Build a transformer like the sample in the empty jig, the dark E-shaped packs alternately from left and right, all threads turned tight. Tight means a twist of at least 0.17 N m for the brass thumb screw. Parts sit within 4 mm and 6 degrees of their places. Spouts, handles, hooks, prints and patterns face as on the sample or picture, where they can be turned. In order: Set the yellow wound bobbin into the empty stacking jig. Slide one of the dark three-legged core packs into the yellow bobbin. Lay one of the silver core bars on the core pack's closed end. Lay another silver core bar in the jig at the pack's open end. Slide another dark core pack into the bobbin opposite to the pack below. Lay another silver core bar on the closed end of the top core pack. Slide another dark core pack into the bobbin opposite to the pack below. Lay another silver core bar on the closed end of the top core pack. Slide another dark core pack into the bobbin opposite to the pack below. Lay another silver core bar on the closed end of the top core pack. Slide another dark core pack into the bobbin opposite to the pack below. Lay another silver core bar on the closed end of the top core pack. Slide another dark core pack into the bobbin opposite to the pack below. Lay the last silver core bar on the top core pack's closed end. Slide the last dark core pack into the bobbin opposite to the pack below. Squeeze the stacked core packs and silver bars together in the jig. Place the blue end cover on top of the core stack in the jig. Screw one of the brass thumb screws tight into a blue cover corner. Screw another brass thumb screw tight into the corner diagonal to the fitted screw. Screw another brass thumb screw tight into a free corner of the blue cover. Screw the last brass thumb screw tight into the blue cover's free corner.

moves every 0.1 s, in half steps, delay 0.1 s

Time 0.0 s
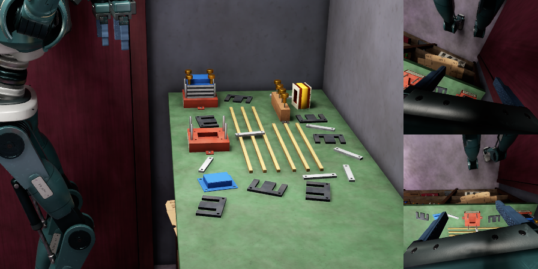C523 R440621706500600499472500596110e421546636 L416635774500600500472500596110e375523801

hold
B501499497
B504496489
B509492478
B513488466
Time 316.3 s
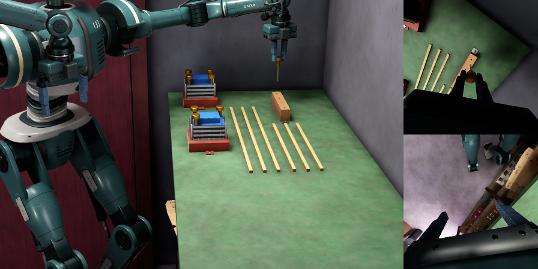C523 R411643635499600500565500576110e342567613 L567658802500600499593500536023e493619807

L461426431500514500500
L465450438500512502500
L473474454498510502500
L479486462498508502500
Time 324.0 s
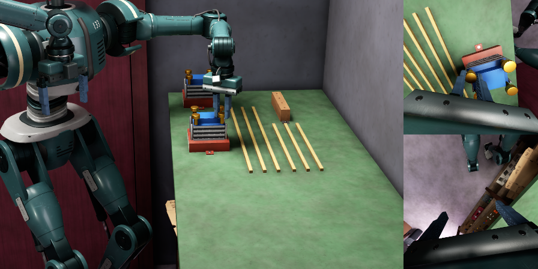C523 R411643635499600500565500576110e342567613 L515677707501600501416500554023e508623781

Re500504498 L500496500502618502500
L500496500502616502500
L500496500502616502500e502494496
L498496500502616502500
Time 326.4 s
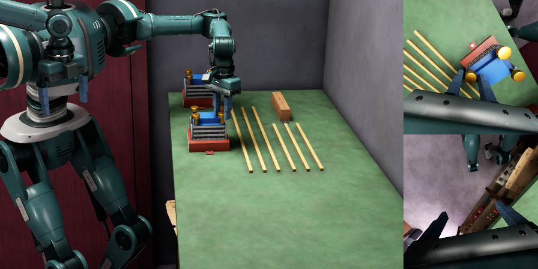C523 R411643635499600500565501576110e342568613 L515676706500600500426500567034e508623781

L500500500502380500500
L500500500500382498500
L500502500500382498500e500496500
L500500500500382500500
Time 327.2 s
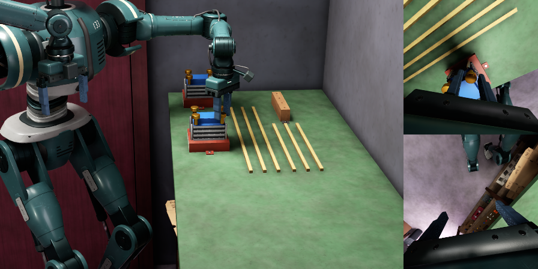C523 R411643635499600500565500576110e342568613 L515677706500600501445500416034e508623781

L498500500500382500500e500496502
L500502500500380500500
L500500500500380500500
L500500500500380500500
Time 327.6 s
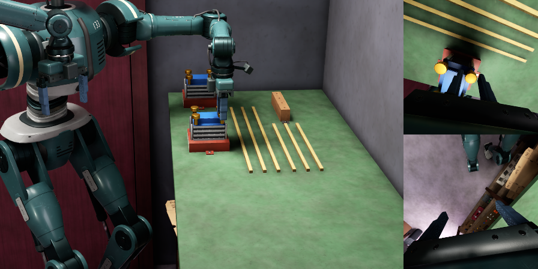C523 R411643635499600500565500576110e342568613 L515677706501600501528500404034e508623781

L500500500500384500500
L500500500500396500500
L500500500500414500477
L500500500500448500500e500496502
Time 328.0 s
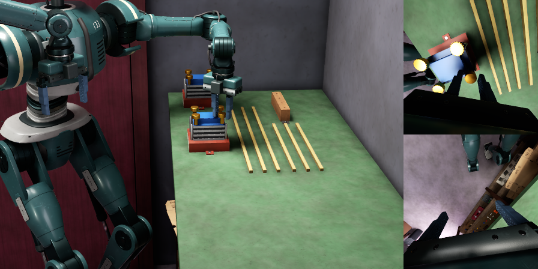C523 R411643635499600500565500576110e342568613 L515677707500600501593500463034e508625781

hold
hold
hold
hold
L500500500500534500500
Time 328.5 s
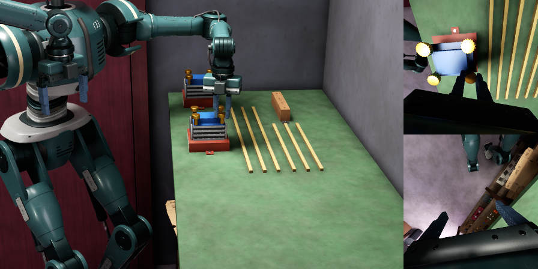C523 R411643635499600500565500576110e342568613 L515677707500600501597500477023e508624781

L500500500500570500500
L500500500500596500500
L500500500500610500500
L500500500500618500500e500496500
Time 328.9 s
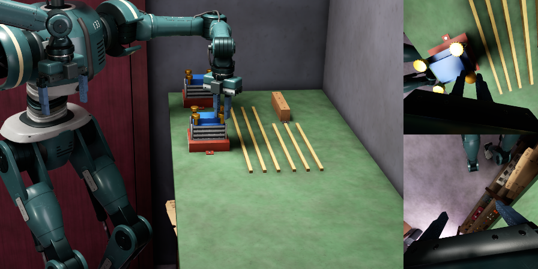C523 R411643635499600500565500576110e342568613 L515677707500600501579500439023e508624781

L500500500500620500500
L500500500500618502500
L500500500500618502500
L500500500500620500500
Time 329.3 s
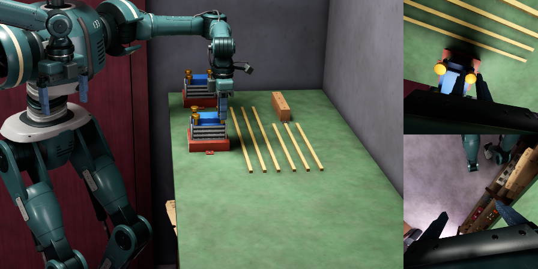C523 R411643635499600500565500576110e342567613 L515677706500600500506500400023e508624781

L500500500500620500500e502490496
L500500500500620500500
L500500500500618500500
L500500500500618500500
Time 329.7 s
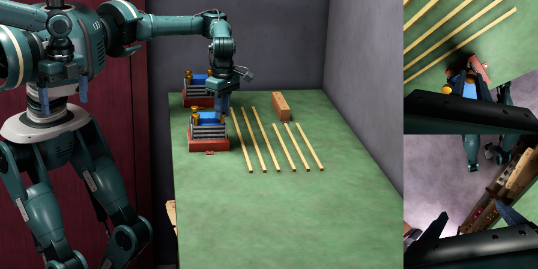C523 R411643635499600500565501576110e342568613 L515677706500600500428500431023e508623781

L500500500500620500500
L500500500500620500500
L500500500500620500500
L500500500500618500500e500494500
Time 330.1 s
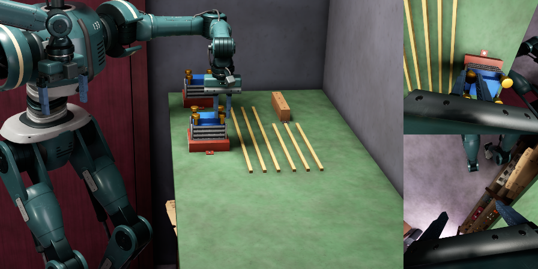C523 R411643635499600500565500576110e342568613 L515677706500600500401500510023e508623781

L500500500500618500500
L500500500500620500500
L500500500500620500500
L500500500500620500500
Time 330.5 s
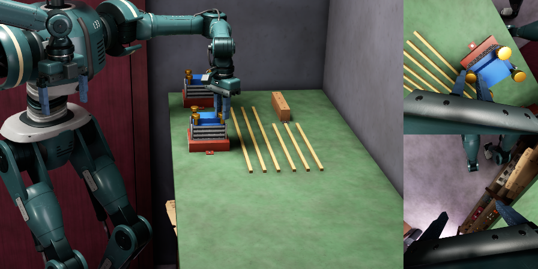C523 R411643635499600500565500576110e342568613 L515677706500600500443500582023e508623781

L500500500500618500500
L500498500500618500500e500496500
L502498500502620500500
L500498500502618500500
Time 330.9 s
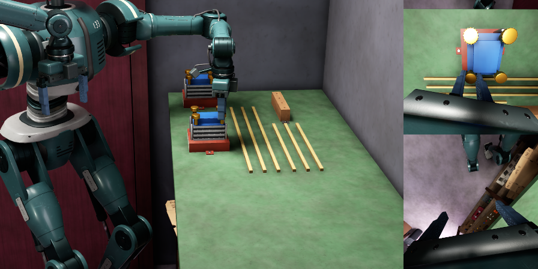C523 R411643635499600500565500576110e342567613 L515677706500600500526500597023e508623781

L500498500502616500500
L500498500502604500500
L500498500502586500511e502494496
L500498500500550500500
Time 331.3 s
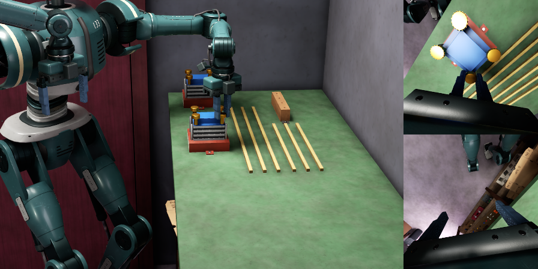C523 R411643635499600500565500576110e342567613 L515677707500600500592500540023e508623781

L500498500500510500500
L500500500502468500500
L500502500502436500500
L500502500500408500500
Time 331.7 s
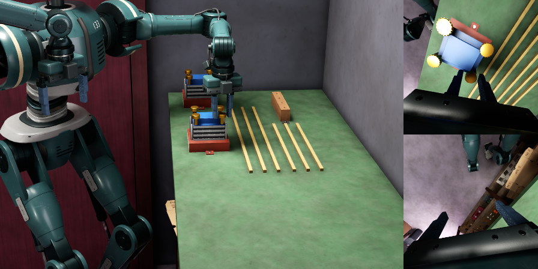C523 R411643635499600500565501576110e342568613 L515677706500600501593500536034e508622781

L500500500500392500500
L500500500500382500500
L500500500500380500500e500498500
L500500500500380500500
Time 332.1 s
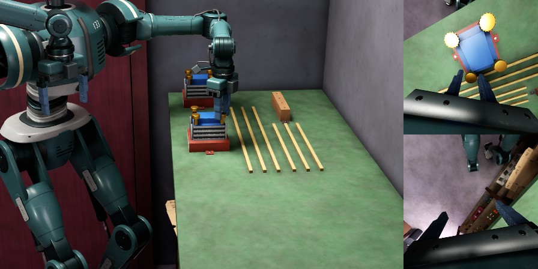C523 R411643635499600500565500576110e342568613 L515677706500600501545499589034e508623781

L500500500500382498500
L500502500500382498500
L500500500500382500500e500496502
L500500500500380500500
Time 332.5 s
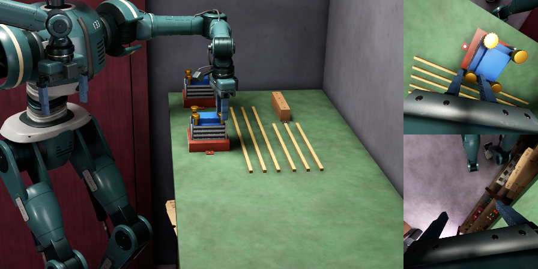C523 R411643635499600500565500576110e342568613 L515677706501600501461500592034e508623781

L500498500500380500500
L500500500500382500500
L500500500500380500500
L500500500500380500500
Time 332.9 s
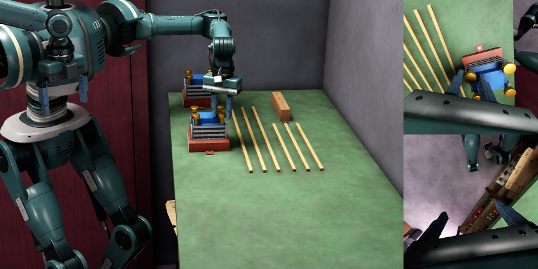C523 R411643635499600500565500576110e342568613 L515677706500600501405500530034e508623781

L500500500500382500500e500496502
L500500500500382498500
L500500500500380498500
L500500500500380500500
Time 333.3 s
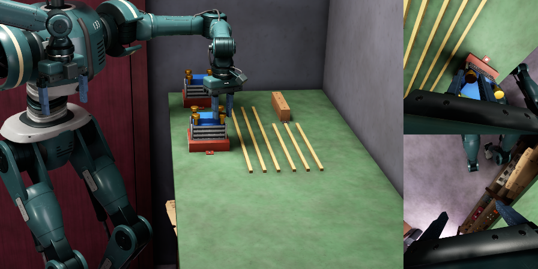C523 R411643635499600500565501576110e342568613 L515677706500600501415501447034e508623781

L500500500500380500500
L500500500500380500500
L500500500500382500500e500496502
L500500500500382500500
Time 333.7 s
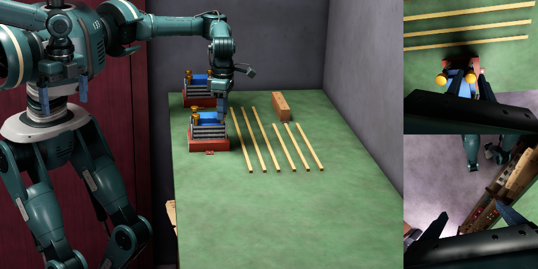C523 R411643635499600500565500576110e342568613 L515677706500600500486501401034e508624781

L500500500500380500500
L500500500500380500500
L500500500500384500500
L500500500500396500500
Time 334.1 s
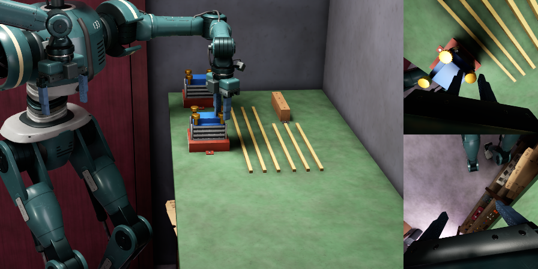C523 R411643635499600500565500576110e342568613 L515677706500600500566500425034e508624781

L500500500502414500477e502496496
L500500500500448500500
L500500500500480500500
hold
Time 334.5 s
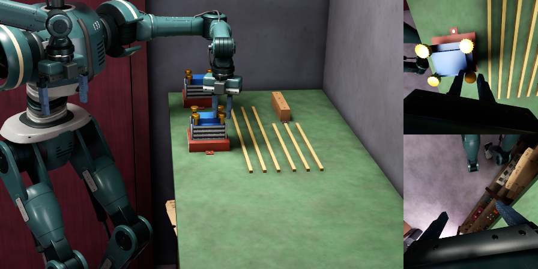C523 R411643635499600500565500576110e342568613 L515677706500600501597500477024e508624781

hold
hold
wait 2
L500500500500534500500
L500500500500570500500
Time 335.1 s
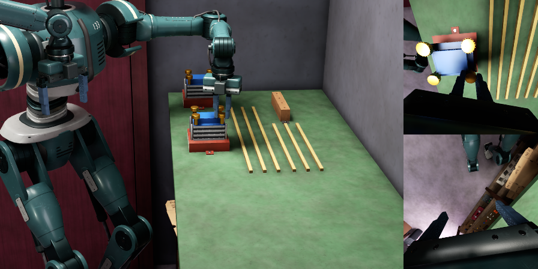C523 R411643635499600500565500576110e342568613 L515677706500600501597500475023e508624781

L500500500500596500500
L500500500500610500500
L500500500500618500500
L500500500500618500500e500492500
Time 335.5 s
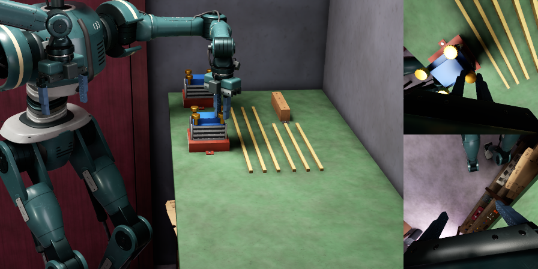C523 R411643635499600500565500576110e342568613 L515677706500600501556500417023e508624781

L500500500500618500500
L500500500500620500500
L500500500500620502500
L500500500500620502500
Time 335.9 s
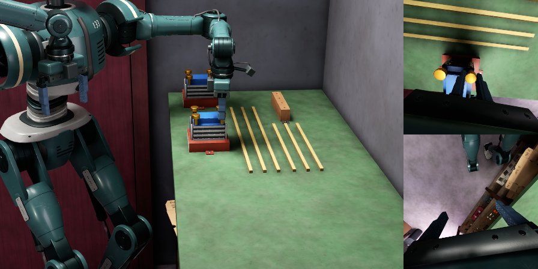C523 R411643635499600500565500576110e342567613 L515677706501600500474501403023e508624781

L500500500500620500500
L500500500500618500500
L500500500500618500500e500494500
L500500500500620500500
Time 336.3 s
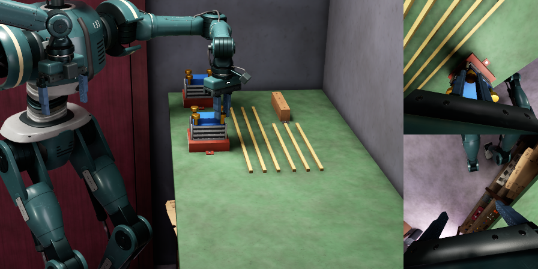C523 R411643635499600500565500576110e342567613 L515677706500600501415501448023e508624781

L500500500500620500500
L500500500500618500500
L500500500500618500500
L500500500500620500500
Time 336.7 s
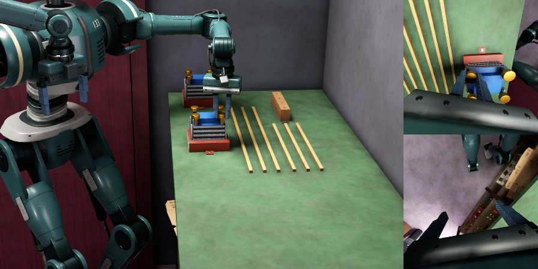C523 R411643635499600500565500576110e342567613 L515677707501600500405500531023e508623781

L500500500500620500500e502492496
L500500500500620500500
L500500500502620500500
L500500500502620500500
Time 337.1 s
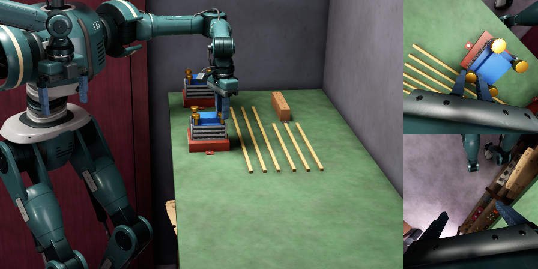C523 R411643635499600500565501576110e342568613 L515677706501600500462500592023e508623781

L500498500502618502500
L500498500502618500500
L500498500502620500500
L500498500500618500500e500494500
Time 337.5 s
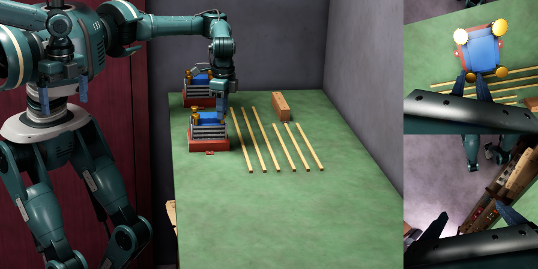C523 R411643635499600500565500576110e342568613 L515677706500600500545500589023e508623781

L500498500500604500500
L500498500500586500511
L500498500500550500500
L500500500500510500500
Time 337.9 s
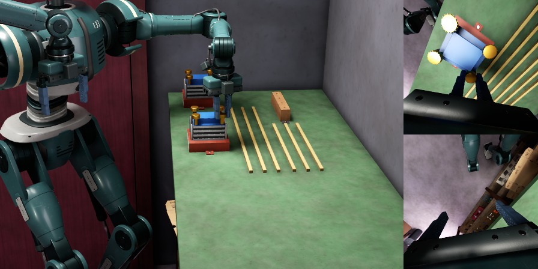C523 R411643635499600500565500576110e342567613 L515677706500600500594500534027e508622781

L500502500502468500500
L500500500500436500500
L498500500500408500500
L498500500500390500500e500498502
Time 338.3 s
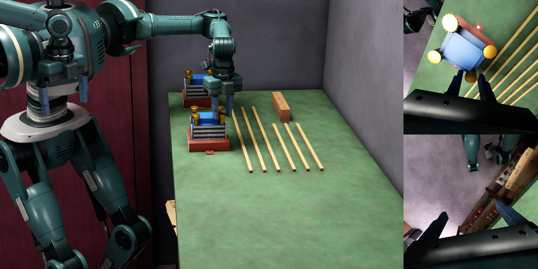C523 R411643635499600500565500576110e342568613 L515677706500600501588499548034e508623781

L500500500500382500500
L502500500500380500500
L500500500500382500500
L500500500500380500500
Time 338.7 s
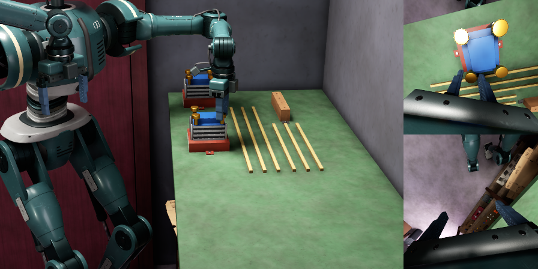C523 R411643635499600500565501576110e342568613 L515677706500600501524499597034e508623781

L500500500500380500500e500496500
L500500500500380500500
L500500500500382498500
L500500500500382498500
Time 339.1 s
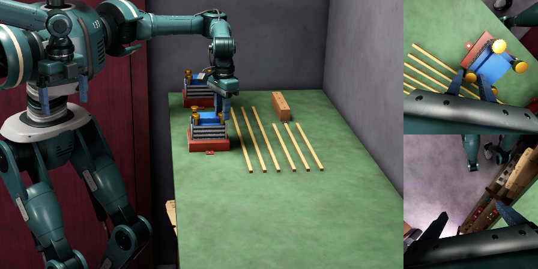C523 R411643635499600500565500576110e342567613 L515677706500600500442500581034e508623781

L500500500500382500500
L500500500500380500500e500498502
L500500500500380500500
L500500500500382500500
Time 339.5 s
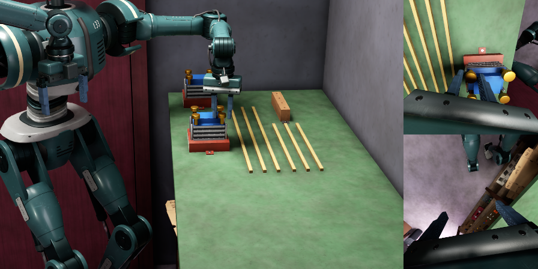C523 R411643635499600500565500576110e342567613 L515677706500600501400500509034e508623781

L500500500500382500500
L500500500500382500500
L498500500500382500500e500496502
L498500500500380500500
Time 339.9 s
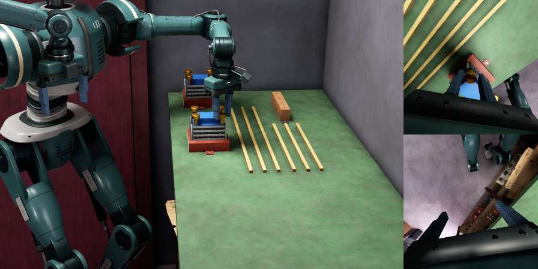C523 R411643635499600500565500576110e342567613 L515677706500600500429500430034e508624781

L500500500500380500500
L502500500502380500500
L500500500502382500500
L500500500500382498500
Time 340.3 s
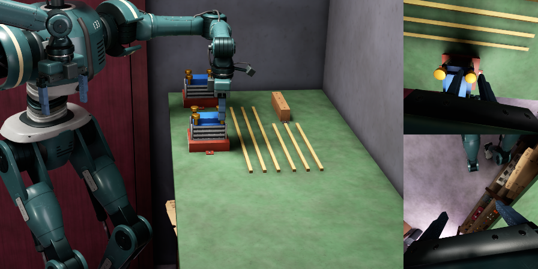C523 R411643635499600500565500576110e342568613 L515677706500600501507501400034e508624781

L500500500500382498500e500496502
L500500500500382500500
L500500500500394500500
L500500500500414500477
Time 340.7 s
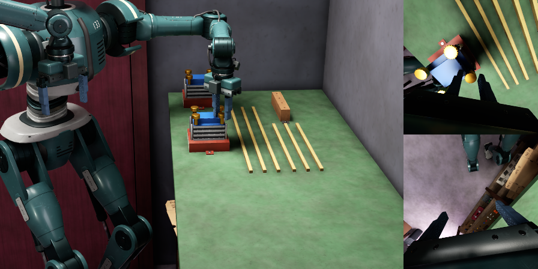C523 R411643635499600500565500576110e342568613 L515677706501600501580500440034e508624781

L500500500500450500500
L500500500500480500500
hold
hold
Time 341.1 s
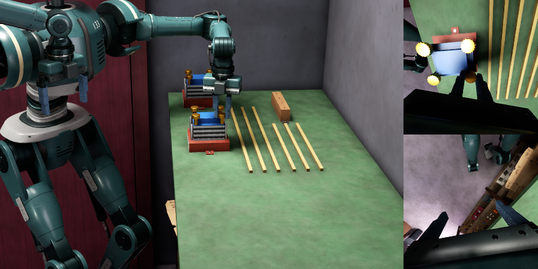C523 R411643635499600500565500576110e342568613 L515677706500600501597500478024e508624781

hold
L500500500500534500500
L500500500500570500500
L500500500500598500500
